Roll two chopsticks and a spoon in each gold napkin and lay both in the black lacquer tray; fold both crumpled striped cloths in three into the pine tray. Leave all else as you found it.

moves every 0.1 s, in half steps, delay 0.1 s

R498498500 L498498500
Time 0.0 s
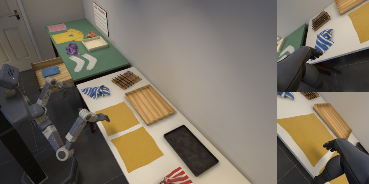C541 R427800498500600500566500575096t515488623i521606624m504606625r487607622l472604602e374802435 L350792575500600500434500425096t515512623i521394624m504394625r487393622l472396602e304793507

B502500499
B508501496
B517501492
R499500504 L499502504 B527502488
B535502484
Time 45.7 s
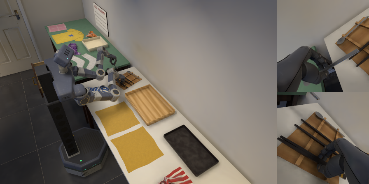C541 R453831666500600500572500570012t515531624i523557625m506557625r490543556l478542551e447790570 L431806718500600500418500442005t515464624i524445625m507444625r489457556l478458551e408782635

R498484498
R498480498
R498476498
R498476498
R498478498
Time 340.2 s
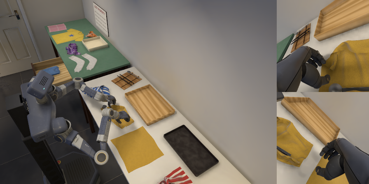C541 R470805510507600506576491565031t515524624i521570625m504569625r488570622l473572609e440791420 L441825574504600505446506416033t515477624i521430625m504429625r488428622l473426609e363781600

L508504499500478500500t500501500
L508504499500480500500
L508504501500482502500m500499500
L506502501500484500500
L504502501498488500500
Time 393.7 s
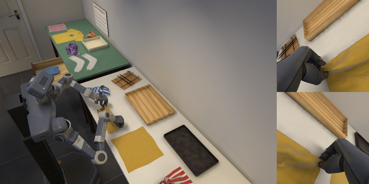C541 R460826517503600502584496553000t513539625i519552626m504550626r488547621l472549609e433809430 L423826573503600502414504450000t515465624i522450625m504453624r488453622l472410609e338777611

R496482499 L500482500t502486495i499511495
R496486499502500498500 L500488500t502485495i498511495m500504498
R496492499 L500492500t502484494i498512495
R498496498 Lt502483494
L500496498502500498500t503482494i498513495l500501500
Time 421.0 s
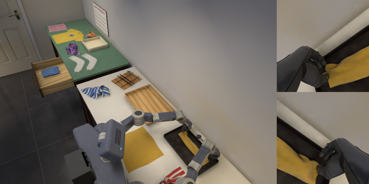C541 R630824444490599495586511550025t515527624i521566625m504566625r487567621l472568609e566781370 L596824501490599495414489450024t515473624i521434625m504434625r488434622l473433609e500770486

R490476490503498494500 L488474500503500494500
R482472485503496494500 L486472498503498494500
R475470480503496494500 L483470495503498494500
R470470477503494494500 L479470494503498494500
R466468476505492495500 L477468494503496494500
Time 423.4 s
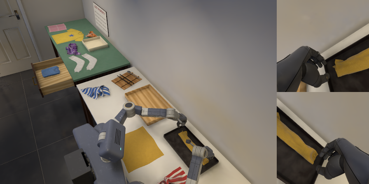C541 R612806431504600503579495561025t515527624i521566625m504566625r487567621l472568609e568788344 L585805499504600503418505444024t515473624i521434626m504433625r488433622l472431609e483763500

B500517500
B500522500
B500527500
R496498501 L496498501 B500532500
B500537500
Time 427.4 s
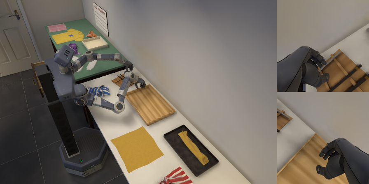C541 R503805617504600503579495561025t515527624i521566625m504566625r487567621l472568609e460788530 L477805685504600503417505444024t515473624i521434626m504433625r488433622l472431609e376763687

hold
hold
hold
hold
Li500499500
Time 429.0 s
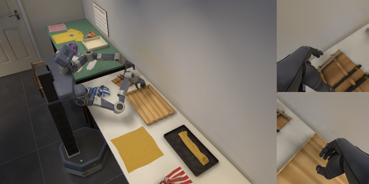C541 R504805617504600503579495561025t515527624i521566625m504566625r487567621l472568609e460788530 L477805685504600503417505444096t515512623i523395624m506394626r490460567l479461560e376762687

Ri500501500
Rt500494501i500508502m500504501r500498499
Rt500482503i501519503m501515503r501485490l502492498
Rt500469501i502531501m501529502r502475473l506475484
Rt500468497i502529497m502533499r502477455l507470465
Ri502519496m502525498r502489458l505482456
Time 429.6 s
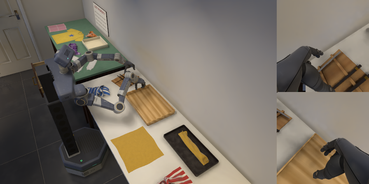C541 R504805617504600503579495561073t515503627i523593628m505588628r489545601l476549599e460788530 L477805685504600503417505444096t515512623i523395624m506394626r490460567l479461560e376762687

Rm501513498r501498478l501495471
hold
Rr500500498
Ri500503499l500500498
Rr500500498
Rr500500498
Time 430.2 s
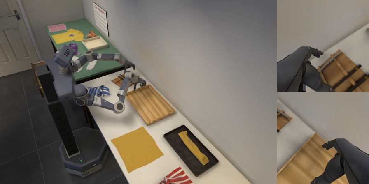C541 R504805617504600503579495561096t515488623i524603625m506607625r490539568l479538562e460788530 L477805685504600503417505444096t515512623i523395624m506394626r490460567l479461560e376762687

Rl500501499
Rr500501499
Rl500501499
Rt500512502i500494501m500494500 Lt500489502i500506501m500505500
Rt500518502i500488501m500488500 L498500500t500483502i500512501m500511500
R496498499t500516501i500489500m500488500 L500502502t500484501i500511500m500511500
R494500501t500512500i500493499m500488500 L499504504500498500500t500489500i500506499m500511500
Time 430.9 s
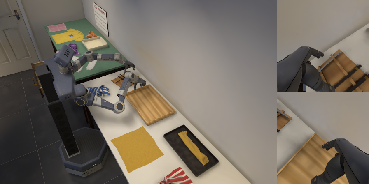C541 R504805617504600503579495561087t515498624i524598627m506600625r490540566l479539560e460788530 L477805685504600503417505444087t515503624i523402627m506399626r490460566l479461560e376763687

R493500503t500505500i500492499m500488500 L501504506t500489500i500508499m500511500
R491500503500498500500t500504500i500499500m500499500 L500506510500498500500t500486500i500511500m500512500
R489500502t500509500i500497500m500499500r500500499l500500499 L502508513500498500500t500486500i500511500m500512500
R489500504t500502500i500495500m500495500l501500500 L502510513500496500500t500490500i500512500m500512500
R489500504500498500500i500496500m500495500 L504510515500496500500t500491500i500512500m500512500
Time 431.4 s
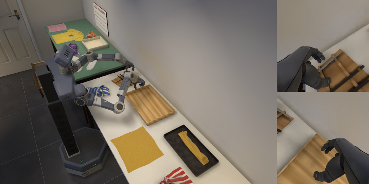C541 R502806617504600503578495562063t515511625i524589626m506589625r490540566l479539560e460789531 L478807687504600503418505442049t515482625i523418626m506418626r490460566l479461560e376764686

R489500504i500495500m500495500 L504512515500496500500t500492500i500512500m500513500
R487500504500498500500t500505500i500499500m500499500 L503514517500496500500t500500499i500501499m500502499
R485502506t500499500m500499500 L505514517500496502500t501493498i500504499m500504498r500500498l500500499
R485502506498498500500t500499500i500499500 L505514519500494502500t500498500i500505500m501503500r500500499l501500500
R487500506 L505514519498494500500t500495499i500504500m500504500l500500499
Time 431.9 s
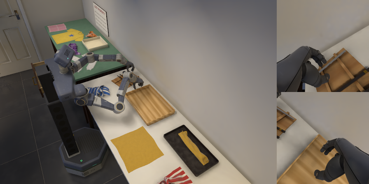C541 R499806619503600503578495563054t515514625i524583625m506583626r490540566l479539560e459790531 L479811692503600503421504439028t515473624i523430625m506431625r490460566l479461559e378765685

R487500506500498500500 L505514521t501491498i500504499m500505499r500500497l500499498
R487500506 L505514521500496500500t500501500i501500500m500501500r500500501l500500501
R485502506500498500500 L505514519500494500500t500497500i500503500m500502500r500499500l501500500
R485502506500496500500 L505516519500494500500t499506502i500498501m500499501r500500501
R487500506 L503514519500496500500t500503501i500500501r500500501l500500501
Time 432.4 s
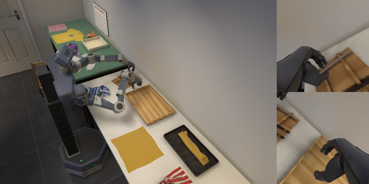C541 R496807621503600503576496564056t515512625i523582626m506583626r490540566l479539560e459790532 L481816698502600502424503436017t515468623i524435625m506436625r490460565l479461559e380768684

R487500506500498500500 L503512517500496500500l500500501
R487500506 L503512517500496500500i500501500
R487500506500498500500 L503512517500496500500
R489500504 L504512515500496500500
R489500502500498502500 L502510513500496500500
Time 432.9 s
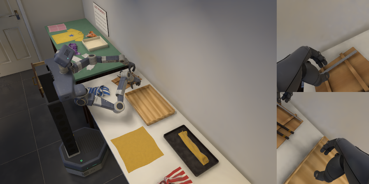C541 R493807623503600503575496566056t515512625i523582626m506583626r490540566l479539560e459791534 L483820703502600501426502433020t515471624i524436626m506435625r490460566l479461560e383769682

R491500503 L502508511
R493500503 L501506508500498500500
R494500501 L501504506
L499502504500498500500
R496498499 L498500502
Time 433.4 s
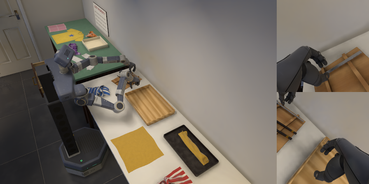C541 R491808624502600503574497567056t515512625i523582626m506583626r490540566l479539560e459791534 L484822706501600501428502431020t515471624i524436626m506435625r490460566l479461560e385770680

hold
R498498500500498498500
hold
R498500498500500500500
hold
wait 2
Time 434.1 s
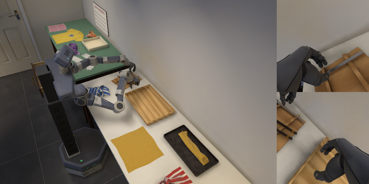C541 R491808624503600503574496567056t515512625i523582626m506583626r490540566l479539560e459791534 L484822706501600501428502430020t515471624i524436626m506435625r490460566l479461560e385770680

R498500498
hold
R498498498
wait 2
L498502498
L498506498
L498512498
L498516500
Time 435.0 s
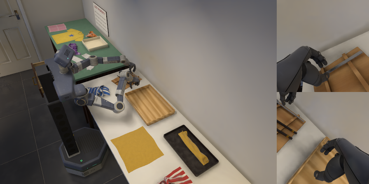C541 R491808624503600503574496567056t515512625i523582626m506583626r490540566l479539560e459791534 L484824706501600501428502430020t515471624i524436626m506435625r490460566l479461560e385771679

L498520498500500502500e508502491
L498524498
L498522498
L499522496498500500500
L499516496
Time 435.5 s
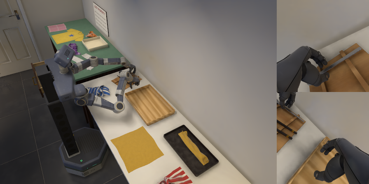C541 R491808624503600503574496567056t515512625i523582626m506583626r490540566l479539560e459791534 L484830706500600501428501430020t515471624i524436626m506435625r490460566l479461560e386773678

L498510498
hold
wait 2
Lt500496500i500506500m500505500
hold
Lt500496500i500506500m500505500
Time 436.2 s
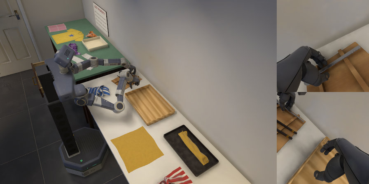C541 R491808624503600503574496567056t515512625i523582626m506583626r490540566l479539560e459791534 L484832706500600500428500430018t515470624i524437626m506436625r490460566l479461560e386774678

Lt500496500i500506500m500505500
Lt500496500i500506500m500505500
L496500497t500498500i500507500m500505500
Lt500496499i499503499m500502499
Lt501489496i498505497m500504497r500500498l500500498
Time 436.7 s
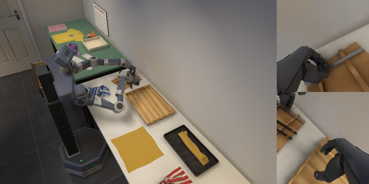C541 R491808624503600503574496567056t515512625i523582626m506583626r490540566l479539560e459791534 L484832706501600500428500430007t515466625i524445627m506444626r490460566l479461560e386774678

Lt502482493i498508495m500506496r500500497l501500497
Lt502482493r500500497
Lt502482494i498510496m499508497r500500497l501499497
Lr500500497
Lr500500497l500500498
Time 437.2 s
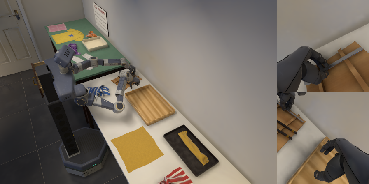C541 R491808624503600503574496567056t515512625i523582626m506583626r490540566l479539560e459791534 L484832706500600500428500430005t515464624i524445626m507444625r490460563l479461556e386774678

Lr500500497l500500498
hold
Lr500499497l500499498
hold
hold
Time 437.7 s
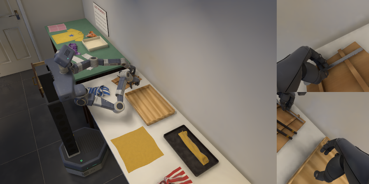C541 R491808624503600503574496567056t515512625i523582626m506583626r490540566l479539560e459791534 L484832706500600500428500430005t515464624i524445626m506444625r490459558l479460553e386774678

L498496500r500499499l500499498
L498492500
L498488498
L496484497r499499499
L496482499
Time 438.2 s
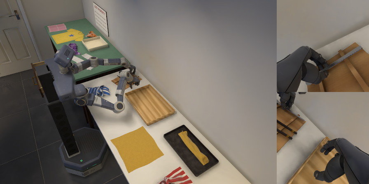C541 R491808624503600503574496567056t515512625i523582626m506583626r490540566l479539560e459791534 L484831706500600500428500430005t515464624i524445626m506444625r490458557l478458551e386774678

L496482499
L498486498
L498490498
hold
hold
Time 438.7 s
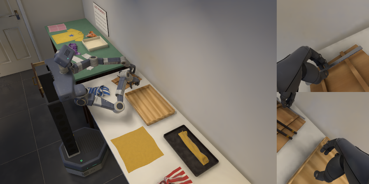C541 R491808624503600503574496567056t515512625i523582626m506583626r490540566l479539560e459791534 L484828706500600500428500430005t515464624i524445626m506444625r490458556l478458551e386772678

hold
L494492499
R496498501 L492484501
R495498503 L489476502500502500500
R495498505 L486470502
R495500507 L483466503500502500500
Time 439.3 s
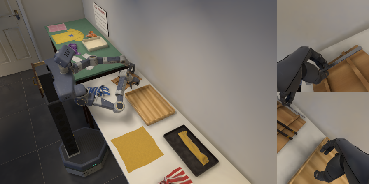C541 R490808624503600503574496567056t515512625i523582626m506583626r490540566l479539560e459791534 L483824706500600500428500431005t515464624i524445626m506444625r490458556l478458551e385771680

R492500509 L481466503500502500500
R492498511 L479470505500504500500
R494498511e502490511 L477476502
R494498513 L473482502500504500500
R492500513 L470486499
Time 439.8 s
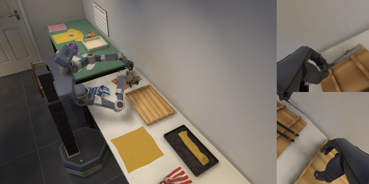C541 R489808627503600502574496567056t515512625i523582626m506583626r490540566l479539560e459790537 L478817708500600500426500433005t515464624i524445626m506444625r490458556l478458551e379768684

R489500514 L464488496500504502500e466492519
R489498514 L458488495500504502500
R489500518 L450488494500504500500
R488502522 L445490491500506500500
R485506530 L439492488500506500500
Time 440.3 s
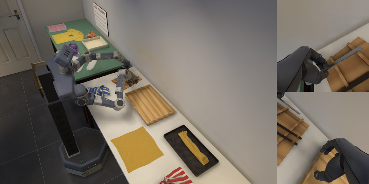C541 R487808632503600502574496567056t515512625i523582626m506583626r490540566l479539560e459789540 L467814707500600500423500436005t515464624i524445626m506444626r490458556l478458551e369767690

R481508537 L437492487498506500500e442500520
R480512545500498500500 L433490487498506500500e440498518
R477512551 L431490486500506502500e435500515
R474516554498500502500 L430492484500506502500e437502512
R474518556 L430492484500506500500e434500509
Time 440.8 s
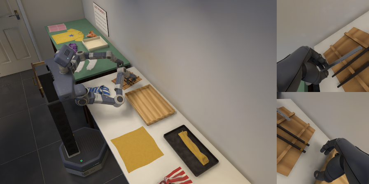C541 R482811644502600502573497568056t515512625i523582626m506583626r490540566l479539560e457788550 L449812704500600500420500440005t515464624i524445626m506444626r490458556l478458551e351768696

R474518558500498500500 L430492484500506500500t503483494m500509496
R471518560 L430492482500506502500
R473520560500498500500e479486553 L434492483500506502500
R474520558 L436494483500506500500
R474518556 L440494484500506500500
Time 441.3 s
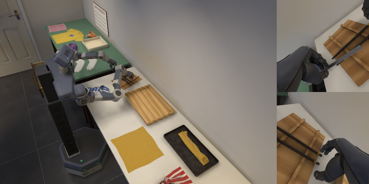C541 R475817661501600500573499569056t515512625i523582626m506583626r490540566l479539560e453786564 L431810700500600500417500445005t516464624i524445626m507444626r490458556l478458551e332768697

R475518553500498502500 L444494484500506502500
R478516547 L449496487
R481514541 L455496488498504500500e459500489
R484512536 L463496490500504500500e461498491
R487508528 L469496491
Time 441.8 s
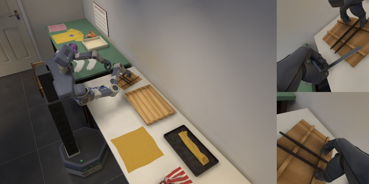C541 R469822675500600500572500569056t515512625i523582626m506583626r490540566l479539560e445783577 L417809697500600500414500449005t516464624i524445626m507444626r490458556l478458551e318770695

R491506519 L479496490500502500500
R494502511 L487496494
hold
R498498500
hold
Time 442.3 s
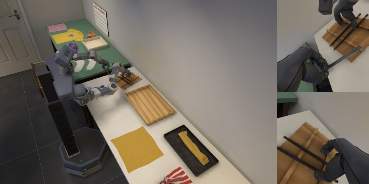C541 R467824679500600500572500569056t515512625i523582626m506583626r490540566l479539560e441782582 L413809696500600500414500450005t516464624i524445626m507444626r490458556l478458551e312770693

L498498498
hold
hold
L501498496
R499498496
hold
R501498496
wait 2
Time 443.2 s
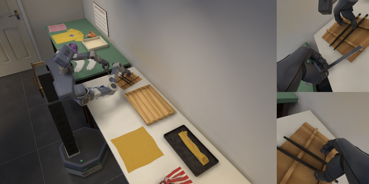C541 R467823679500600500572500569056t515512625i523582626m506583626r490540566l479539560e441782582 L413809696500600500414500449005t516464624i524445626m507444626r490458556l478458551e312770693

R498500498
R498504498
R498512498
R501516496
R501518496
R500520498
